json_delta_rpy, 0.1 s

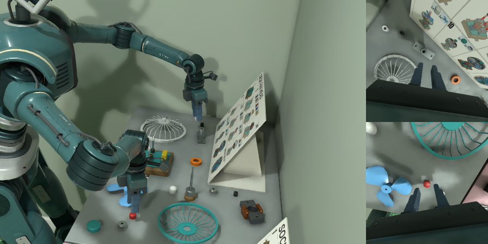R 330 -207 50, 0 1 -100, 22 -98 -1, 35. L 584 240 112, 17 5 -98, 25 -97 0, 22. Base. Camera 274 -1269 882, 15 87 -46, 99 -13 8

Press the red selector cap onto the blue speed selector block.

{"right": {"position": {"x": 1.3, "y": -0.1, "z": -6.9}}}
